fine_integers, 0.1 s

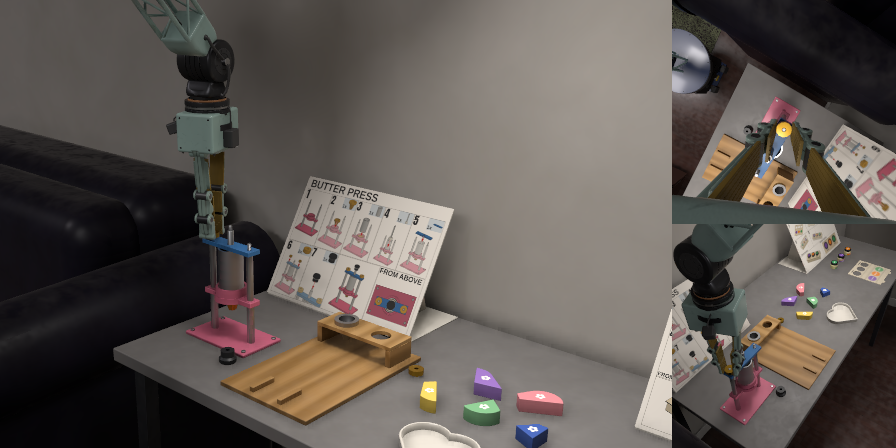R 879 152 1019, 0 0 -100, 93 37 0, 28. Camera -228 -1145 1539, 72 62 -29, 66 -75 1
87861,15161,101886,17547,26007,-40,2829

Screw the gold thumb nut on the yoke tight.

87908,15184,101887,17616,25967,-52,23
